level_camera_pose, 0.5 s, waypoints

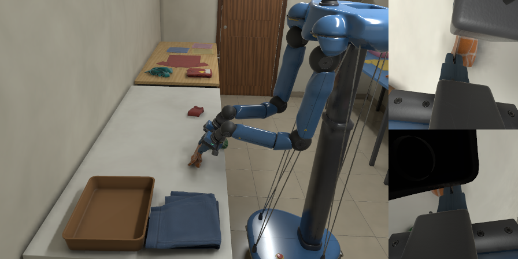R 54 852 1520, -59 81 3, -80 -59 3, 3. L 50 848 1435, -54 74 40, 80 60 -4, 2. Base. Camera 950, 1 45 89, 100 -2 0
R514713630441581503420441503003 L513712609446574540580560496002 B500500500

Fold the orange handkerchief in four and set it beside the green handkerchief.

R526718629433574504426433504002 L525717608439568540574568497000
